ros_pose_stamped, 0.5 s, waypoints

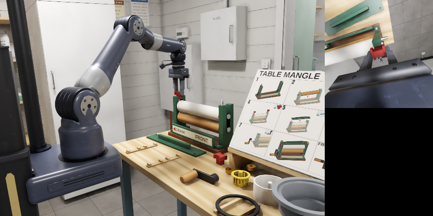R 624 194 219, -1 0 -100, 0 100 0, 39. Base. Camera -180 -878 430, 53 82 -21, 83 -55 -5
pose: {position: {x: 0.6242, y: 0.1939, z: 0.2188}, orientation: {x: -0.001, y: -1.000, z: -0.002, w: 0.004}}
gripper: {position: 0.0388}
base: {forward: 0.0000, left: 0.0000, turn_left: 0.000}

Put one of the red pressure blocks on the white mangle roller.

pose: {position: {x: 0.6241, y: 0.1940, z: 0.1962}, orientation: {x: -0.001, y: -1.000, z: -0.002, w: 0.004}}
gripper: {position: 0.0290}
base: {forward: 0.0000, left: 0.0001, turn_left: 0.000}
